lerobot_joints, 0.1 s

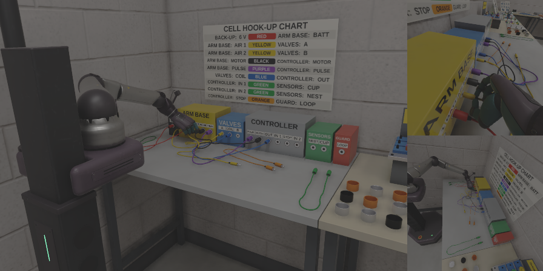R joints -54 87 -68 63 35 50 119, 711 143 45, 50 5 -86, -4 -100 -8, 0, tips 17 39 106, 18 59 108, 7 45 63, -10 43 56, -22 42 51. Torso joints 697. Base. Camera -541 -783 509, 79 54 -29, 56 -83 -4
{"j1.pos": -54.0, "j2.pos": 86.8, "j3.pos": -68.5, "j4.pos": 63.0, "j5.pos": 34.9, "j6.pos": 50.3, "j7.pos": 118.6, "grip.pos": 0, "thumb_x.pos": 16.8, "thumb_y.pos": 38.9, "thumb_z.pos": 106.1, "index_x.pos": 18.5, "index_y.pos": 59.0, "index_z.pos": 107.8, "middle_x.pos": 6.6, "middle_y.pos": 44.7, "middle_z.pos": 62.9, "ring_x.pos": -9.8, "ring_y.pos": 43.5, "ring_z.pos": 55.7, "little_x.pos": -22.2, "little_y.pos": 42.0, "little_z.pos": 50.9, "t1.pos": 697.0, "forward.pos": 0.0, "left.pos": 0.0, "turn_left.pos": 0.0}

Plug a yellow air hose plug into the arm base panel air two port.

{"j1.pos": -54.3, "j2.pos": 89.6, "j3.pos": -71.1, "j4.pos": 59.8, "j5.pos": 33.5, "j6.pos": 54.1, "j7.pos": 124.8, "grip.pos": 0, "thumb_x.pos": 20.8, "thumb_y.pos": 58.6, "thumb_z.pos": 91.9, "index_x.pos": 22.3, "index_y.pos": 39.9, "index_z.pos": 95.5, "middle_x.pos": 6.5, "middle_y.pos": 44.7, "middle_z.pos": 63.7, "ring_x.pos": -9.9, "ring_y.pos": 43.6, "ring_z.pos": 55.5, "little_x.pos": -21.9, "little_y.pos": 42.0, "little_z.pos": 50.9, "t1.pos": 697.1, "forward.pos": -0.1, "left.pos": 0.0, "turn_left.pos": 0.0}
